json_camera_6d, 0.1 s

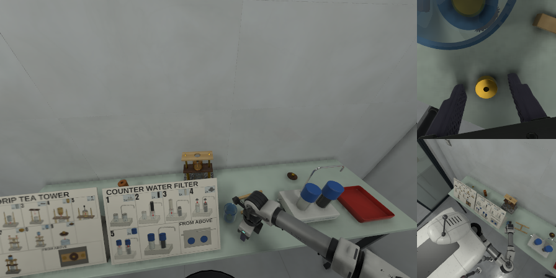R 166 406 608, 0 82 57, 65 -43 63, 52. Base. Camera 699, 0 -82 -57
{"arm": {"position": [0.166, 0.406, 0.608], "rotation": [-0.760, -0.369, 0.534, 0.650, -0.431, 0.626], "gripper": 0.052}, "base": [0.000, 0.000, 0.000]}

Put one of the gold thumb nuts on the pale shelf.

{"arm": {"position": [0.166, 0.408, 0.609], "rotation": [-0.760, -0.370, 0.535, 0.650, -0.431, 0.625], "gripper": 0.052}, "base": [0.000, 0.000, 0.000]}
